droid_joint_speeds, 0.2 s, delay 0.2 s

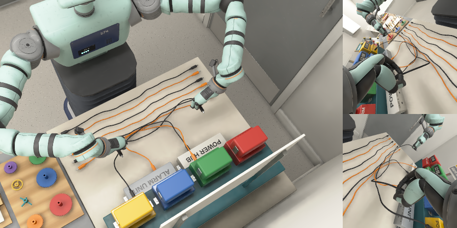R joints 83 64 -62 103 131 -73 -11, 488 -110 137, -1 0 -100, 10 100 0, 0, tips 14 33 90, 16 44 93, 5 38 53. L joints 84 82 -70 103 146 -71 -31, 481 228 139, 0 0 -100, -13 99 0, 0, tips 13 -33 90, 16 -44 92, 5 -37 53. Torso joints 218. Base. Camera 865 -222 1290, -32 27 -91, 51 86 8

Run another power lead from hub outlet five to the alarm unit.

[0.03, -0.06, -0.01, -0.03, 0.02, -0.06, -0.05, 1.00, 0.000, 0.000, 0.000, 0.000, 0.000, 0.000, 0.000, 0.000, 0.000, 0.01, -0.06, 0.01, -0.05, 0.06, -0.09, -0.06, 1.00, 0.000, 0.000, 0.000, 0.000, 0.000, 0.000, 0.000, 0.000, 0.000, 0.000, 0.000, 0.000, 0.00]
